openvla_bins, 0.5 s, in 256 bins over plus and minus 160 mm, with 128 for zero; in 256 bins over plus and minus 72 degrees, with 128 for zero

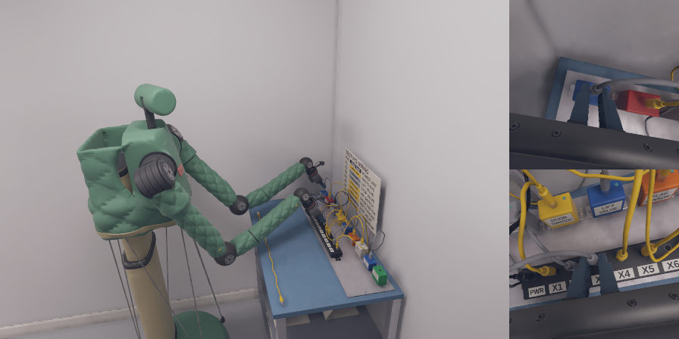R 380 278 1826, 62 68 39, 12 41 -90, 14. L 449 106 2134, 62 68 40, 13 42 -90, 14. Base. Camera 1135, -7 -90 -42

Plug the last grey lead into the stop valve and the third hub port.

129 128 127 128 128 128 0 128 128 128 128 128 128 0 128 128 128
